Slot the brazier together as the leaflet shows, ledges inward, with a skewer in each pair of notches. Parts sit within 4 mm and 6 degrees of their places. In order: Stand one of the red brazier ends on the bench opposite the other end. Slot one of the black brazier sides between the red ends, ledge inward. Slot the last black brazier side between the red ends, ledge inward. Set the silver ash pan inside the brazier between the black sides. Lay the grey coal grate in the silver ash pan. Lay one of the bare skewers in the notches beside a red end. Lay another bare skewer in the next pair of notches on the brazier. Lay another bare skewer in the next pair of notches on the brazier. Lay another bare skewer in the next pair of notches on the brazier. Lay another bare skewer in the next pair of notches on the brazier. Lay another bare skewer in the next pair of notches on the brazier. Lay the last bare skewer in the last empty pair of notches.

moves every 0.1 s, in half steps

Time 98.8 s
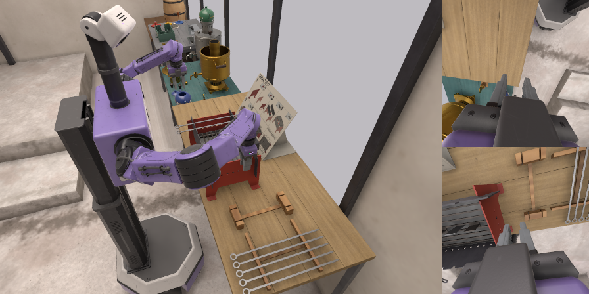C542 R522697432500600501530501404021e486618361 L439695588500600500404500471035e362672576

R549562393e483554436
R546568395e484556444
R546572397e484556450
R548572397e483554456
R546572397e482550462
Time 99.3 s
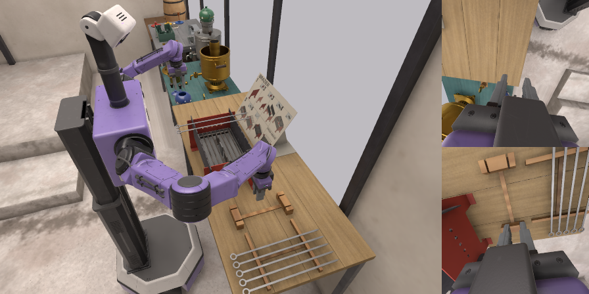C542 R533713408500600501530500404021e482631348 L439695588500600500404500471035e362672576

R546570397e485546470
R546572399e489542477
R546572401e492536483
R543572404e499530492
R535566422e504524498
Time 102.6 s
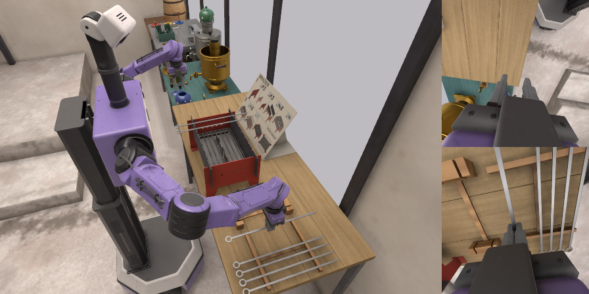C542 R541729390501600500530500405006e480640343 L439695588500600500404500471035e362672576

R455428597
R453430597
R452430599
R453432597e518454538
R455432597e519454544
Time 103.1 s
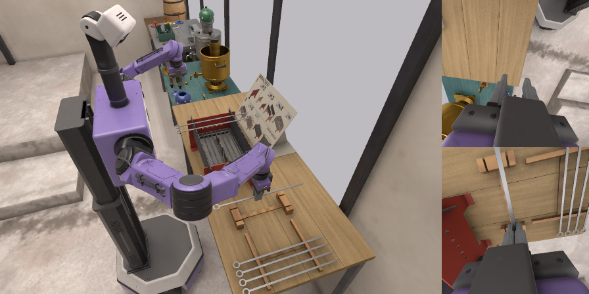C542 R530713413501600500530499404006e483630349 L439695588500600500404500471035e362672576

R455432597e519454548
R454432599
R452438603
R450446605
R447460609e519456581
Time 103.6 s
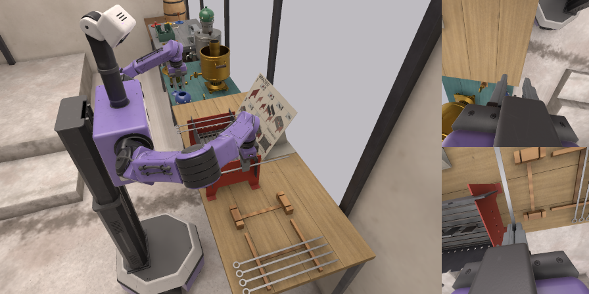C542 R519698436501600499530499404006e487617364 L439695588500600500404500471035e362672576

R447472613e520464587
R446486615e519472595
R446494617e516476603
R446498617e512482606
R446498619e508486608
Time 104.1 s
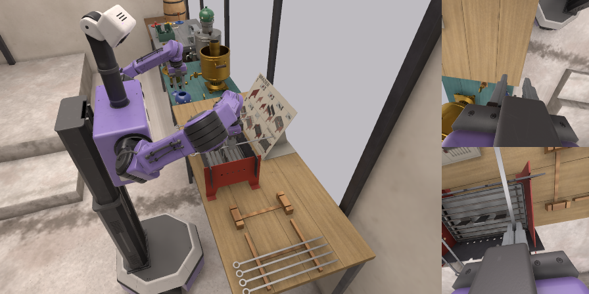C542 R507694463501600499530499404006e490609386 L439695588500600500404500471035e362672576

R446500617e502492609
R444500616502502500500e496498608
R446502617e490504608
R449508613e486510605
R457520592e490516587
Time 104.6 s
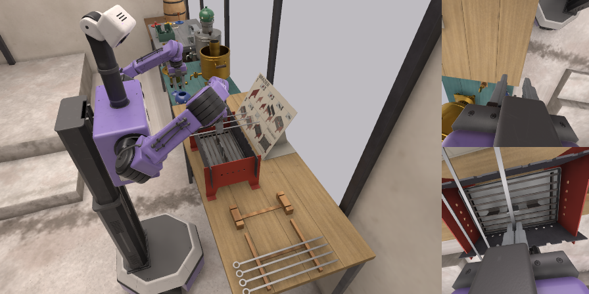C542 R494694490500600499529499404006e489609412 L439695588500600500404500471035e362672576

R470528565
R486522535
hold
hold
hold
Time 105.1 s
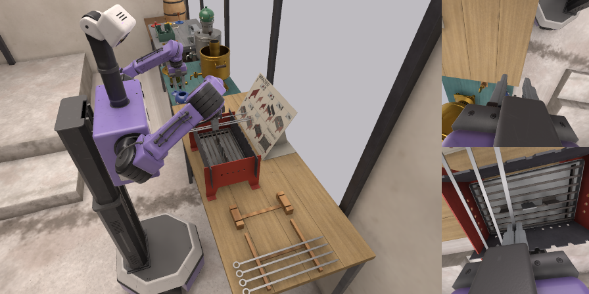C542 R490698498500600500529500404006e488611421 L439695588500600500404500471035e362672576

R500500500
R500502500
R500512500
R500524498
R500530498
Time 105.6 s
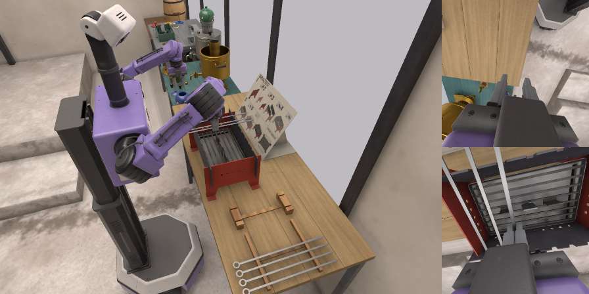C542 R490700498500600500529500404006e488612421 L439695588500600500404500471035e362672576

R500530500
R500520500
hold
hold
R500502500500500500515
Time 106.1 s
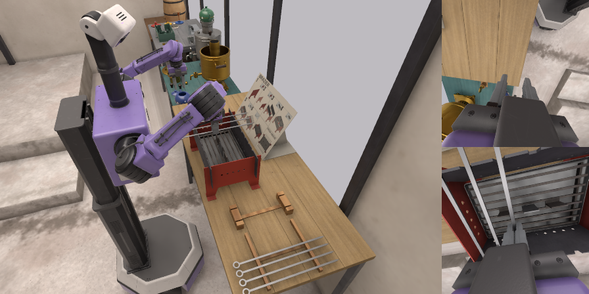C542 R490704498500600500529500404006e489613422 L439695588500600500404500471035e362672576

hold
R500500500
hold
hold
hold
R502476496
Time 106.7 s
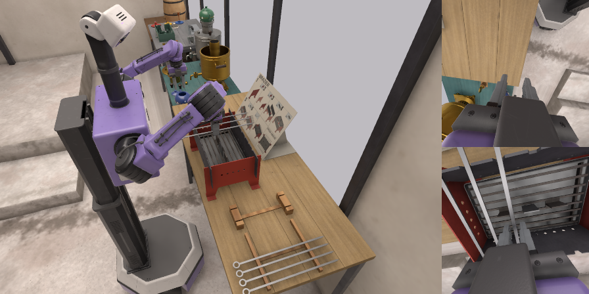C542 R490705498500600500529500404021e489613422 L439695588500600500404500471035e362672576

R505452493e496484479
R511440475e498478462
R520448452e502478444
R535468422e507480420
R548488397e513488403
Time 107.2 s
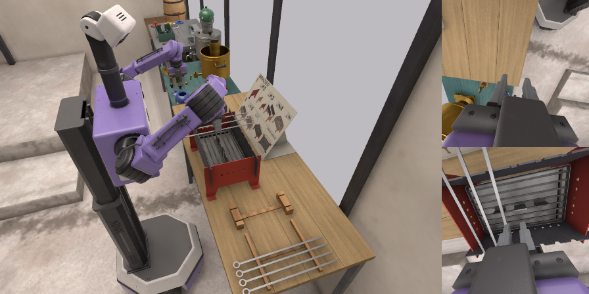C542 R494694490501600500529500404021e489609412 L439695588500600500404500471035e362672576

R554500383e512496393
R556502380e509504388
R554504379e503510390
R554504379e497516391
R554506379e490520392
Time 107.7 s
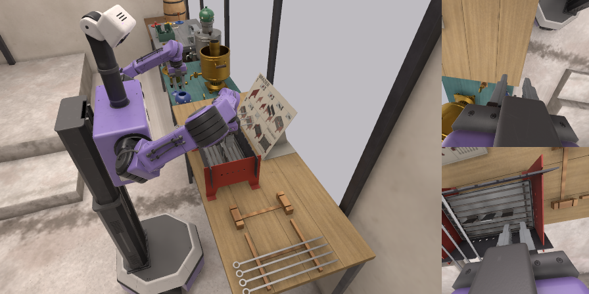C542 R507694463500600501529500404021e490610385 L439695588500600500404500471035e362672576

R556510380e486528396
R554520381e485534402
R554528383e482540409
R552542385e481546417
R551552389e482552425
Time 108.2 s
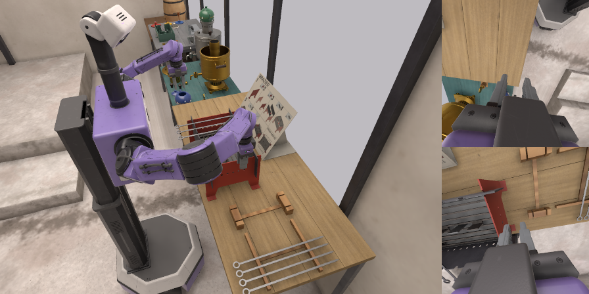C542 R519699435500600501529501404021e486618362 L439695588500600500404500471035e362672576

R551560391498498500500e482556431
R551562393e481556439
R551564393e478554445
R549564393e479554453
R549564393e479550459
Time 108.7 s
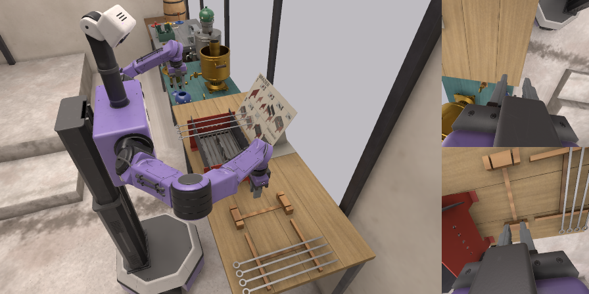C542 R531713411500600501530501405021e482631348 L439695588500600500404500471035e362672576

R549562393e480546465
R549562393e485540474
R549562393e486536478
R548564395e493532487
R548562397
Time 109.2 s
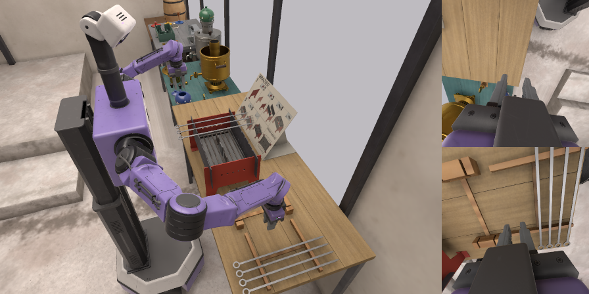C542 R542728386500600500530500405021e478641341 L439695588500600500404500471035e362672576

R542552412
R534538431
R519522460
R508508483
hold
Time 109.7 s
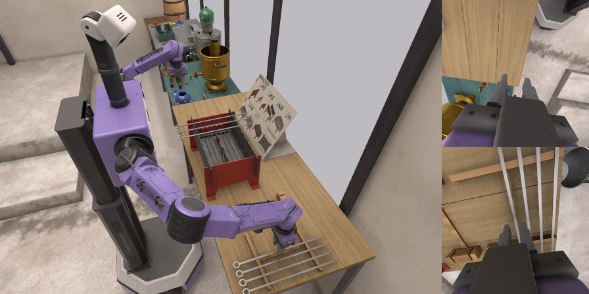C542 R549736372500600500530500405021e479644342 L439695588500600500404500471035e362672576

hold
hold
R500524500500498500500
R500548500
R500560498
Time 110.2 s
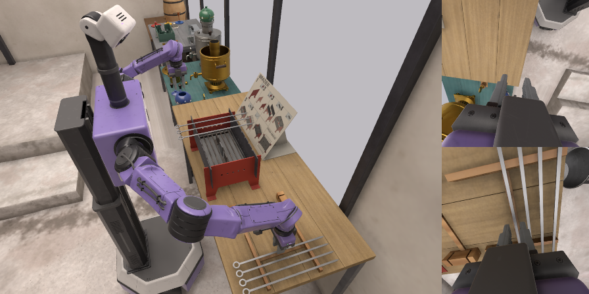C542 R549740372500600500531500405021e481644343 L439695588500600500404500471035e362672576

R500554498
R500534500
hold
R500502500
R498500500500500500479
